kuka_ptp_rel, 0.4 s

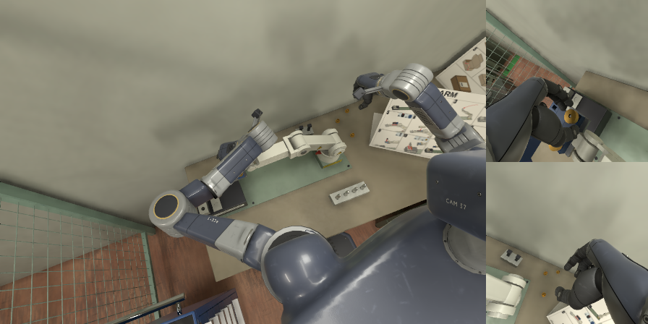R joints 48 51 -59 118 28 -105 42, 474 -216 364, 1 0 -100, 99 -17 1, 19, tips 14 23 124, 15 71 126, 7 43 74, -9 40 66, -22 39 59. L joints 44 80 -98 104 47 -104 120, 475 249 284, 0 0 -100, -48 -88 0, 33, tips 15 -23 124, 23 -71 126, 6 -71 125, -10 -40 66, -22 -39 59. Torso joints 708. Base. Camera 98 245 1065, 41 -3 -91, -34 -93 -13

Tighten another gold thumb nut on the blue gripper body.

R: PTP_REL {A1 0.00, A2 0.02, A3 0.03, A4 -0.05, A5 0.03, A6 0.02, A7 -0.03}
R: GRIP(18.6)
L: PTP_REL {A1 -0.29, A2 0.12, A3 -0.52, A4 -0.37, A5 0.27, A6 0.17, A7 0.86}
L: GRIP(33.3)
